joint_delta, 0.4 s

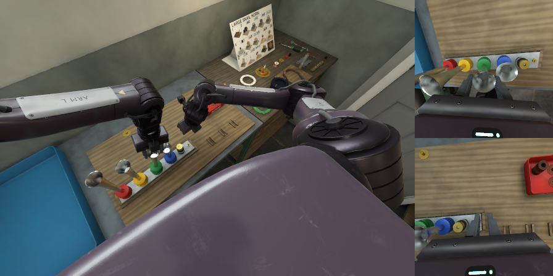R joints 43 50 -61 106 -66 -42 -64, 496 -187 142, 37 5 -93, 14 -99 0, 16. L joints 99 -3 -117 85 -75 10 173, 440 -3 194, 1 21 -98, -5 -98 -21, 49. Torso joints 908. Camera 113 -39 752, 41 -27 -87, -55 -83 0

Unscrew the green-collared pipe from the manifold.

R500500500500500501499500 L499571512554538480492490
